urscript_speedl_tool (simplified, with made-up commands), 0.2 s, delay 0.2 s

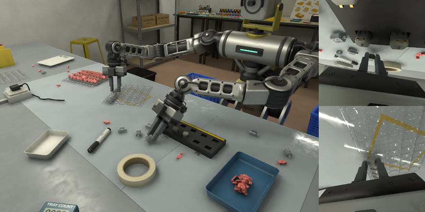R -231 452 1012, -4 98 -17, 98 0 -22, 27. L -31 458 623, -54 77 -34, 53 0 -85, 18. Base. Camera 486, -1 48 88, 100 2 0

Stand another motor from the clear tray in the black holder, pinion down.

right: speedl(in_tool([-0.156, 0.112, -0.023, 0.04, -0.07, -0.37]), a=5)
right: rq_move(252)
left: speedl(in_tool([-0.010, 0.005, -0.095, -0.08, -0.03, 1.14]), a=5)
left: rq_move(254)
set_base([0.000, 0.000, 0.00])
